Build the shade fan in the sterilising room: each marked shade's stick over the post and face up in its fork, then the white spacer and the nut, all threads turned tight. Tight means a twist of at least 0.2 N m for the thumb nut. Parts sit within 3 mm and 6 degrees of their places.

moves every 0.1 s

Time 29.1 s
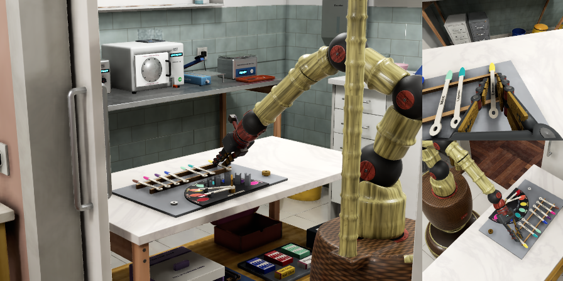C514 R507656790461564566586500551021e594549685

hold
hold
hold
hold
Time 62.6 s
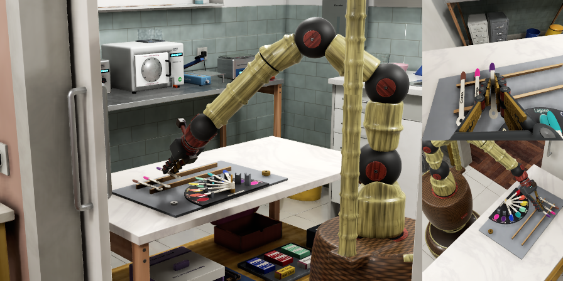C514 R465648748458564564584500555010e572537680

R540470492500518500500
R552481490499524499500
R559492488499528499500
R562498488500529499500
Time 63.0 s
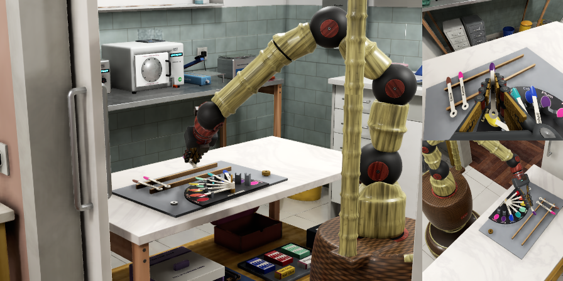C514 R485639745479564574597501526010e580531674

R562499488500529499500
R561499488500529499500
R557500488500527499500
R544503491500521499500
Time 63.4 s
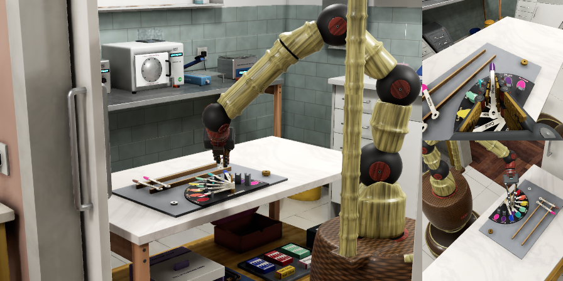C514 R510639739509564576599501487010e584530672

R531505494500515499500
R518505497500509499500
R508504498
hold
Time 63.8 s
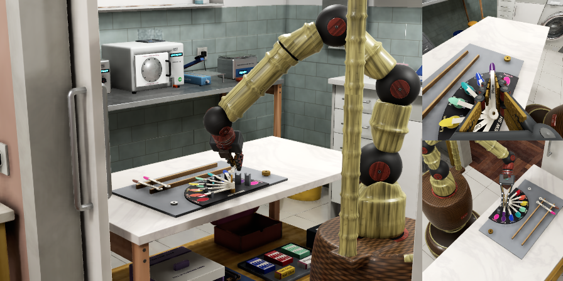C514 R518642738521564574596500473010e583530672

R502499500
hold
hold
R501500500
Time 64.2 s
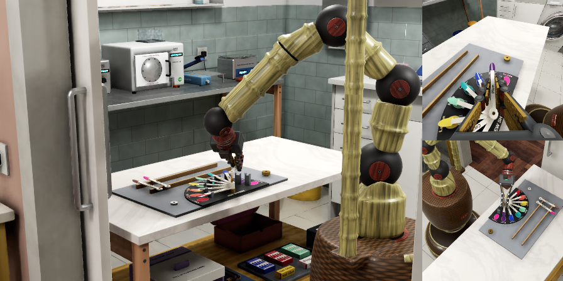C514 R519642738521564574596500473010e583530672

R501501500
R502502500
R502502500
R502502500
